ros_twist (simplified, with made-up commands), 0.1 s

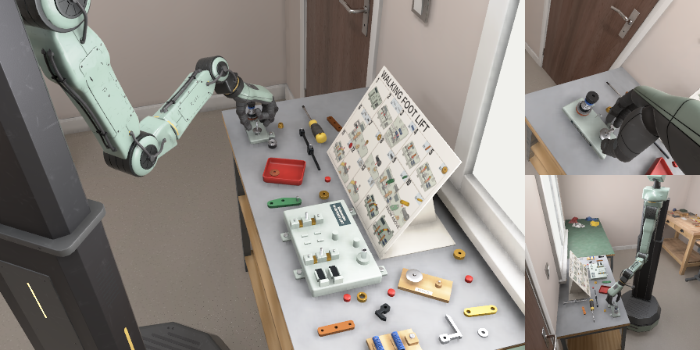R 624 -120 56, 2 -2 -100, 78 -63 3, 34, tips 19 30 148, 31 82 150, 8 83 150, -13 49 78. Base. Camera -578 -664 965, 70 31 -65, 37 -93 -5

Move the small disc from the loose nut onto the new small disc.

twist: {linear: {x: -0.034, y: -0.059, z: 0.094}, angular: {x: 0.00, y: 0.00, z: 0.00}}
gripper: {position: 0.034}
thumb: {thumb_x: 0.000, thumb_y: 0.000, thumb_z: 0.000}
index: {index_x: 0.000, index_y: 0.000, index_z: 0.000}
middle: {middle_x: 0.000, middle_y: 0.000, middle_z: 0.000}
ring: {ring_x: 0.000, ring_y: -0.004, ring_z: 0.011}
cmd_vel: {linear: {x: 0.000, y: 0.000}, angular: {z: 0.00}}
